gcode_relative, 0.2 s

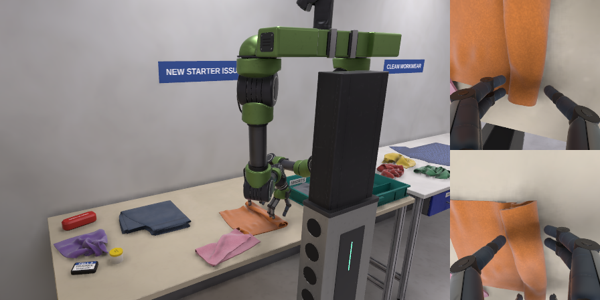R 506 -105 50, 0 14 -99, 0 -99 -14, 62, tips 0 -40 145, 12 39 146, -12 39 146. L 335 -117 50, 0 16 -99, 0 -99 -16, 62, tips 0 40 145, 12 -39 147, -12 -39 147. Base. Camera -797 876 815, 82 -49 -28, -51 -86 0

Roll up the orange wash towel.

T1 G91 G1 X0.1 Y-0.5 Z-12.1 A3.8 B-0.1 C0.0 S59.8
T1 M100 (thumb) 0.0 1.3 0.0
T1 M100 (middle) 0.0 -1.4 0.0
T2 G91 G1 X-0.3 Y-0.3 Z-12.1 A3.4 B0.4 C-0.5 S59.9
T2 M100 (thumb) 0.0 -1.6 0.0
T2 M100 (index) 0.0 1.5 0.0
T2 M100 (middle) 0.0 1.4 0.0
